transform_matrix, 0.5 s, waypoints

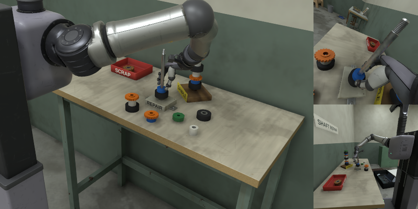R 459 -134 877, -30 17 -94, 50 87 0, 35, tips 12 15 105, 20 63 106, 5 63 105, -9 36 48. Base. Camera -429 -761 1396, 70 52 -48, 61 -79 4
matrix: -0.816 0.496 -0.298 0.459 0.466 0.869 0.169 -0.134 0.342 -0.001 -0.940 0.877; gripper: 0.035; thumb: 0.012 0.015 0.105; index: 0.020 0.063 0.106; middle: 0.005 0.063 0.105; ring: -0.009 0.036 0.048
base: 0.000 0.000 0.000

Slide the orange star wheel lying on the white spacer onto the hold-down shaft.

matrix: -0.854 0.417 -0.310 0.451 0.392 0.909 0.144 -0.130 0.342 0.002 -0.940 1.021; gripper: 0.059; thumb: 0.012 0.003 0.104; index: 0.020 0.075 0.106; middle: 0.005 0.076 0.105; ring: -0.008 0.034 0.055
